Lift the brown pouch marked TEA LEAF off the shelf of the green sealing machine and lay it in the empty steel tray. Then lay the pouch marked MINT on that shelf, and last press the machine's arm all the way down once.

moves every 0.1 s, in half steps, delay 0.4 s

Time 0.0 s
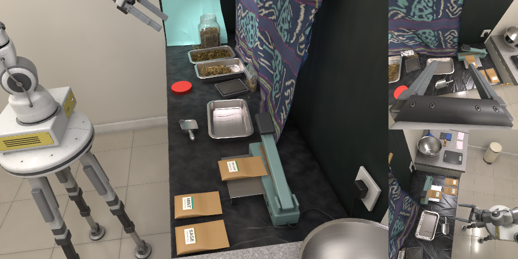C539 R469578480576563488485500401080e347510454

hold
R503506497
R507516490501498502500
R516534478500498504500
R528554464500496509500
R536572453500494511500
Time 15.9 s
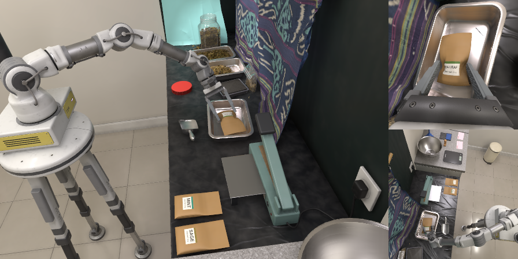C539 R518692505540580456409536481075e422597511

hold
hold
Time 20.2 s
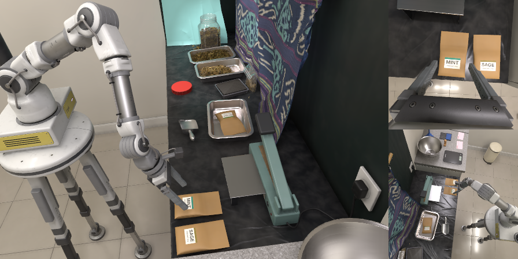C539 R476686394542591503507500400080e431562443

R500526500
R500514500
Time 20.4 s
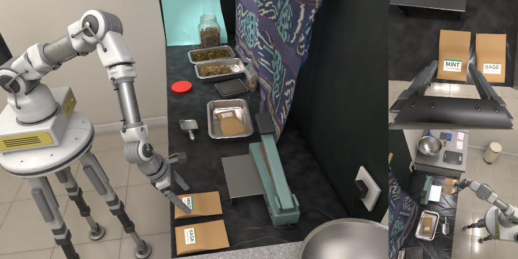C539 R478690394542591503507500400080e432564442

hold
hold
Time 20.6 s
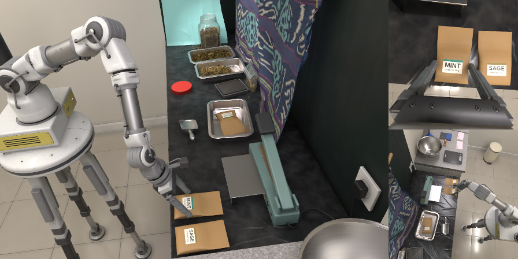C539 R478695394542591503507500400080e434568441

R500502500500500500490
R500502500500500500490
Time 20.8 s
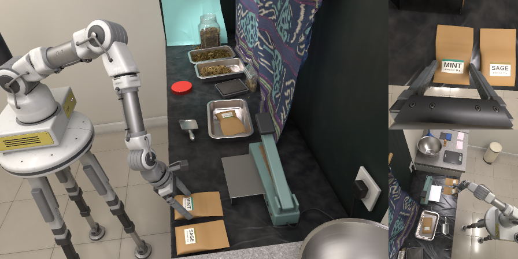C539 R478697394542591503506500400080e435570441

R500502500500500500490
R500500500500500500490
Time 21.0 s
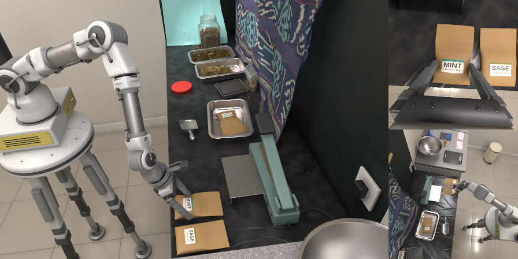C539 R478697394542591503506500400080e435571441

R500500500500500500490
R500500500500500500490
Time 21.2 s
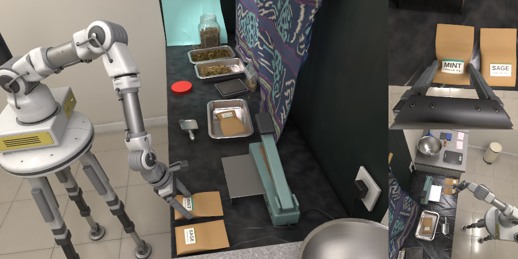C539 R478697394542591503506500400070e435571441

R500502500500500500490
R500502500500500500490
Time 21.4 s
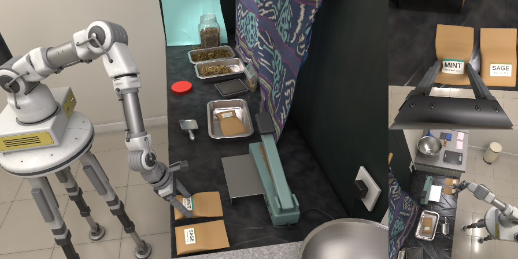C539 R478697394542591503506500400060e435571441

R500502500500500500490
R500500500500500500496
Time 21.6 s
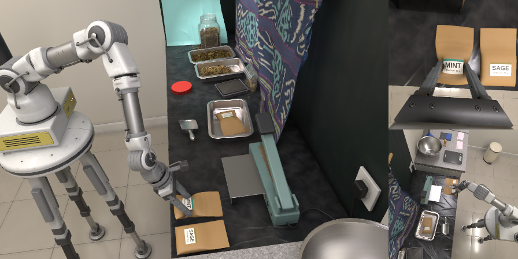C539 R478697394542591503506500400051e435571441

R500498500500500500503
R500490500
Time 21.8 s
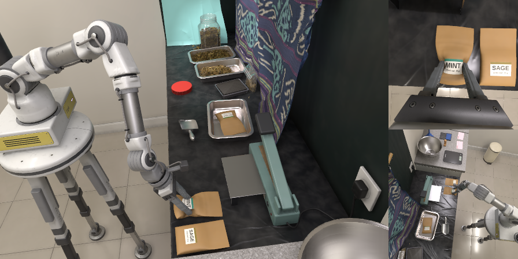C539 R478697394542591503506500400041e435571441

R502476499
R502454499
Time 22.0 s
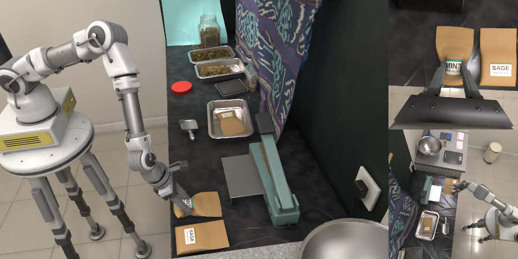C539 R478697394542591503506500400036e435571441

R500436500e485456520
R500422500
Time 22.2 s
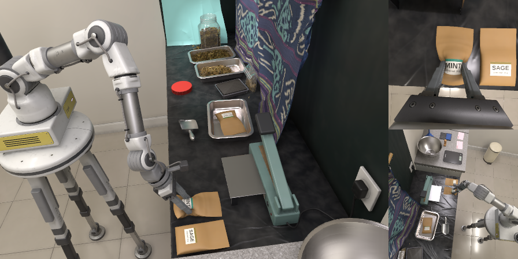C539 R478697394542591503506500400039e435571441

R501420502
R500436500
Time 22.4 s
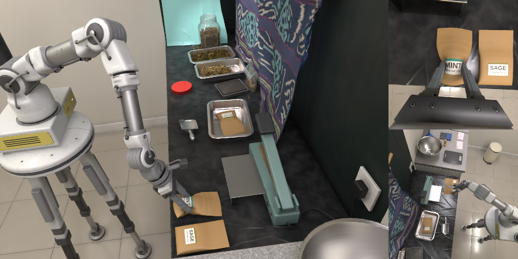C539 R478694394542591503506500400039e434569441

R500458500
R500480500
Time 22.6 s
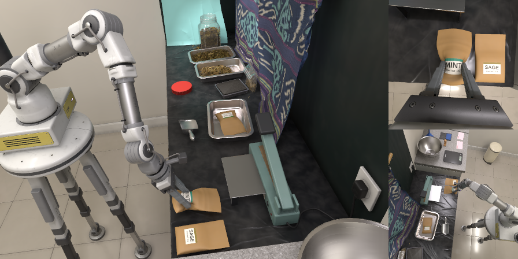C539 R478687394542591503506500400039e433565443

R500494500
hold
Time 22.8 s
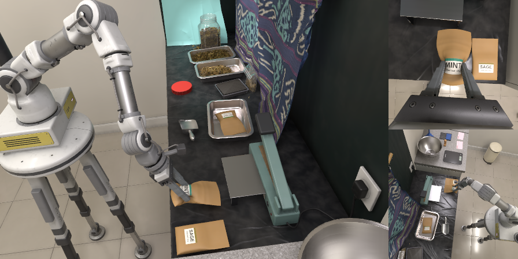C539 R478679394542591503506500400039e430559445

hold
hold
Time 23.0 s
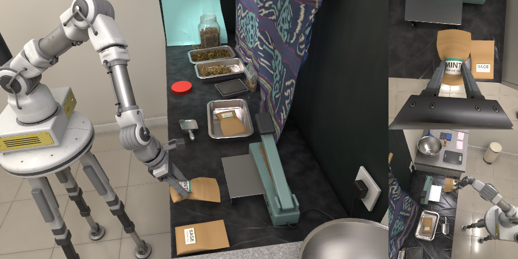C539 R478675394542591503506500400039e428555446

hold
hold
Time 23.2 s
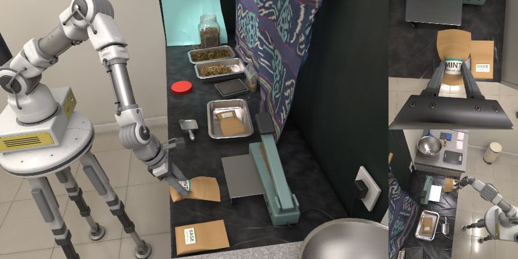C539 R478675394542591503506500400039e428555446

hold
hold
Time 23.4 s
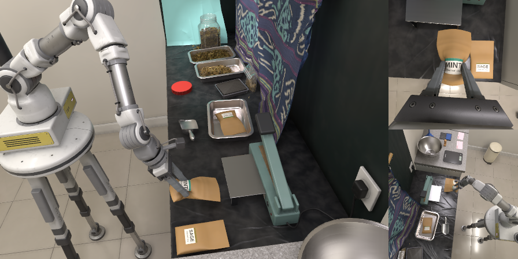C539 R478675394542591503506500400039e428555446

hold
hold
R509492505
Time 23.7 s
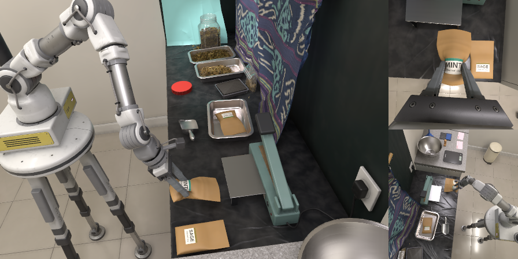C539 R478675394542591503506500400039e428555446

R519484513499498498500
R540472526500498496500
R558466538500500491500
R576474554501500488500
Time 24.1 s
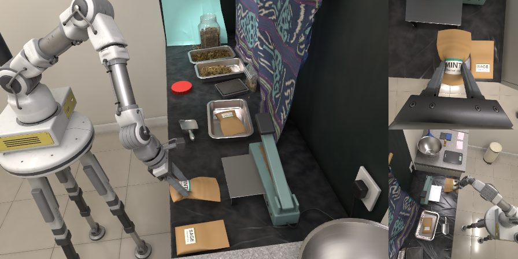C539 R478675394542591503506500400039e428555446

R582492562501498488500
R582518567501498488500
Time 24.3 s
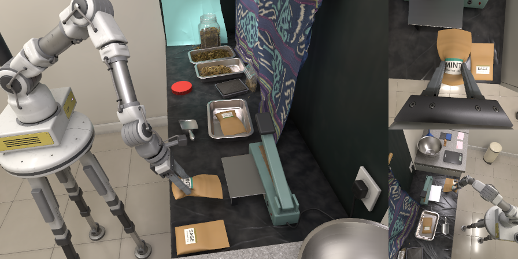C539 R480673396543590503507500400039e428554447

R578536562500500489500
R577540551500500491500
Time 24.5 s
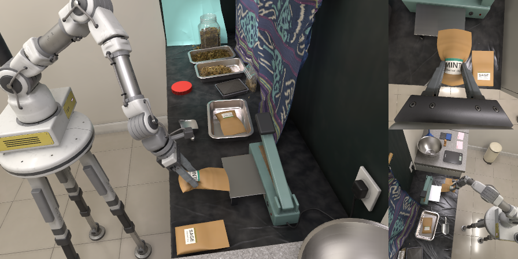C539 R487669400546589503507500400039e427553450

R582530532499500494500
R585520515
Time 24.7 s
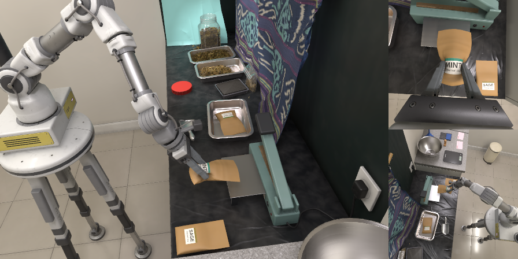C539 R495669407549587504508500400039e428553452

R585516510
R572520505
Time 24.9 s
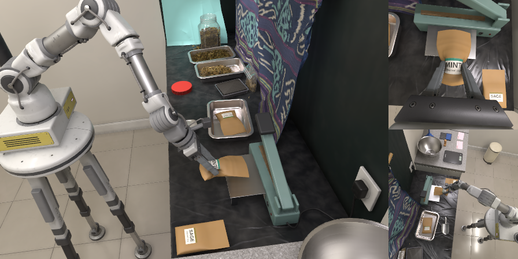C539 R503673413552585504508500400039e430557455

R554528504
R529530500
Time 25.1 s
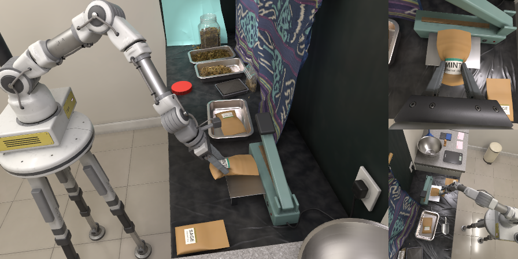C539 R514677416554584504508500400039e434565456

R508526499499500498540
R499514498501500497540
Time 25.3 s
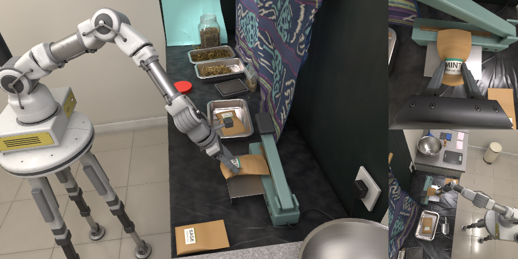C539 R522679417553584504508500400039e436571456

R499506498502500499540
R500500500500500500500
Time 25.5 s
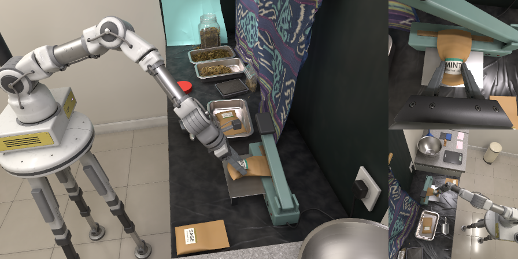C539 R525681417553584504508500400039e437574456

hold
hold
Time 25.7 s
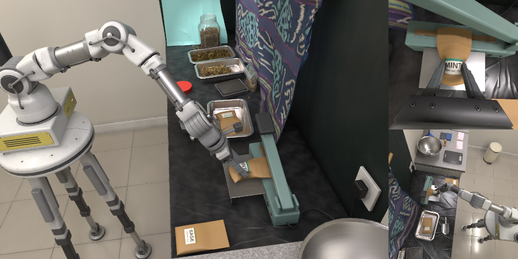C539 R525683417554584504508500400048e438576455

hold
hold
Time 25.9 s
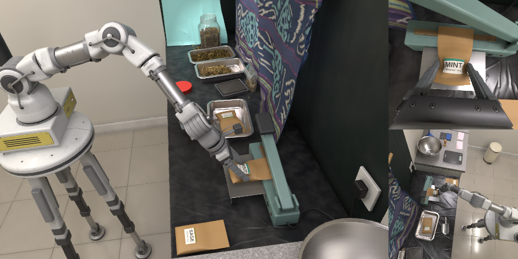C539 R525684417554584505508501400076e438577454

hold
hold
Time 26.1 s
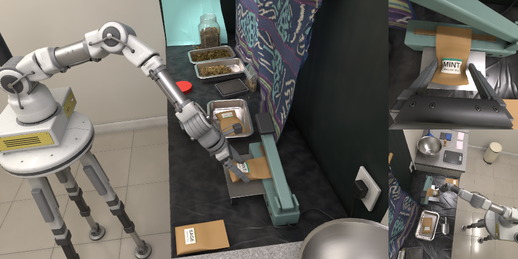C539 R525684417554584504508500400080e438577455

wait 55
R498486501
R496470500500500500495
R493444503
R492426508501500502475
R499406522500500504500
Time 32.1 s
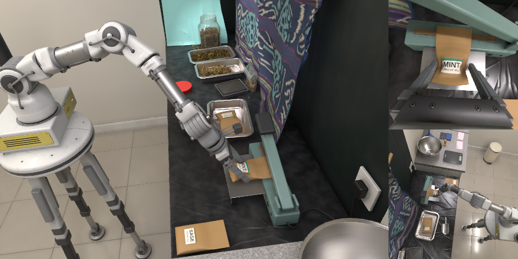C539 R525683417554584504508500400080e438576455

R505400535500500504464
R510398543499500507500
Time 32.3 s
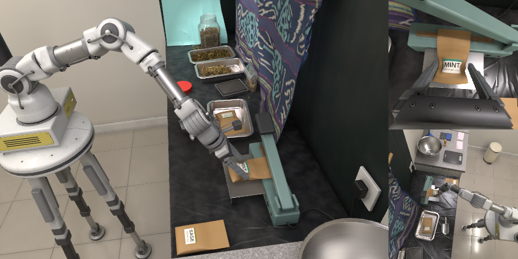C539 R525680417554584504508500400075e437574455

R513402545499500507470
R524406550499500507500
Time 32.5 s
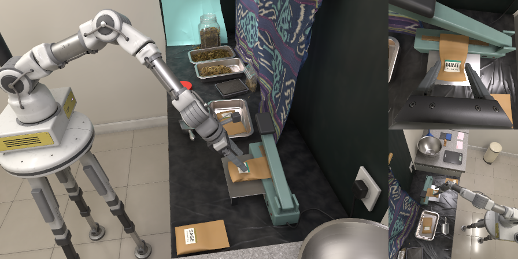C539 R524671418554584504508500400054e435569457

R540412550501500506489
R566436545500500509500
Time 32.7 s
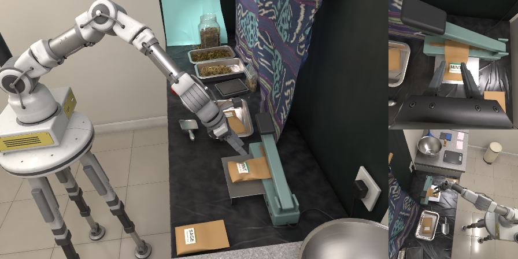C539 R525658423552586504508500400025e432561464

R585468539500500509500
R579510531499500507500
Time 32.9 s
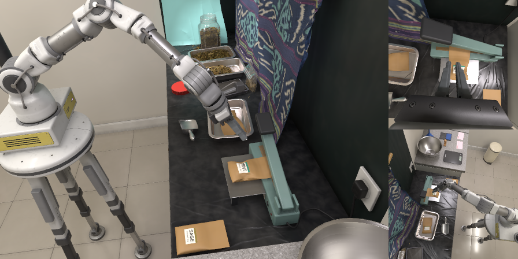C539 R527649428550587504508500400004e430558468

R556538519
R530554513
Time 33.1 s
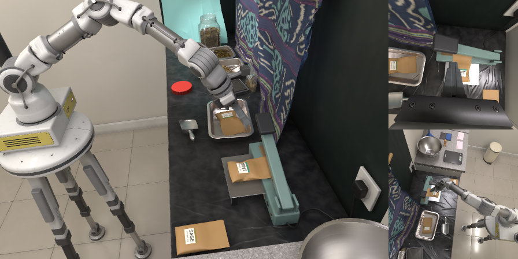C539 R530642431548588504508500400000e430558469

R513560514502500499500
R503558516
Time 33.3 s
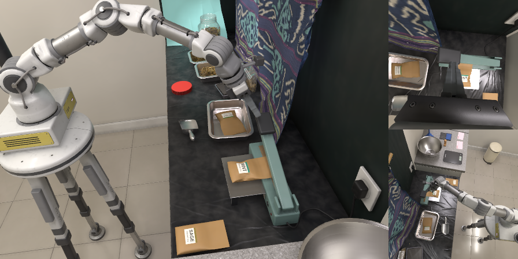C539 R539640435544590503508500400000e433565468

R501562517
R501566517
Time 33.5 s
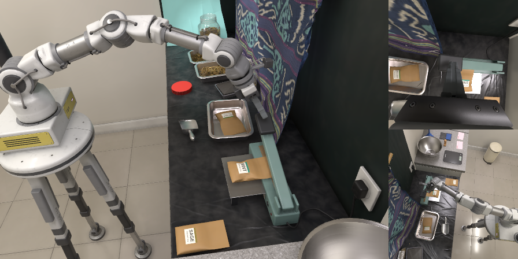C539 R544647437544590503508500400000e437576465

R500568515
R501564513
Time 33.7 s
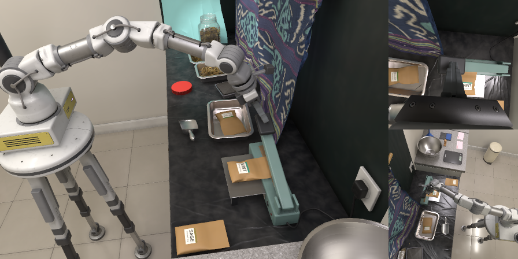C539 R545651439544590504508500400000e438579465

R501562508
R502552504
